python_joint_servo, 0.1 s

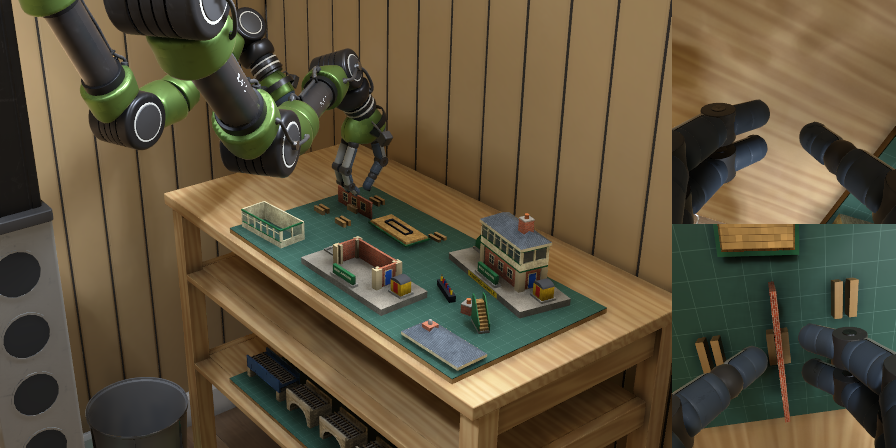R joints -35 35 61 -21 -68 -142, 619 119 71, -9 0 -100, -100 0 9, 19, tips 0 -19 145, 12 17 147, -12 18 147. L joints 21 20 88 42 -105 101, 575 338 92, 0 0 -100, 34 -94 0, 18, tips 0 18 145, 12 -17 147, -12 -17 147. Torso joints 702. Base. Camera -471 -1318 862, 53 73 -44, 81 -59 -1
right.servo_j([-0.609, 0.614, 1.073, -0.361, -1.189, -2.480])
right.gripper.move(0.019)
right.move_thumb(0.000, -0.019, 0.145)
right.move_index(0.012, 0.017, 0.147)
right.move_middle(-0.012, 0.018, 0.147)
left.servo_j([0.373, 0.352, 1.541, 0.730, -1.830, 1.760])
left.gripper.move(0.018)
left.move_thumb(0.000, 0.018, 0.145)
left.move_index(0.012, -0.017, 0.147)
left.move_middle(-0.012, -0.017, 0.147)
torso.move(0.702)
base.move(0.000, 0.000, 0.000)

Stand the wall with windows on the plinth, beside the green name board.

right.servo_j([-0.608, 0.619, 1.015, -0.371, -1.141, -2.457])
right.gripper.move(0.018)
right.move_index(0.012, 0.016, 0.146)
right.move_middle(-0.012, 0.017, 0.147)
left.gripper.move(0.017)
left.move_thumb(0.000, 0.017, 0.145)
left.move_index(0.012, -0.016, 0.146)
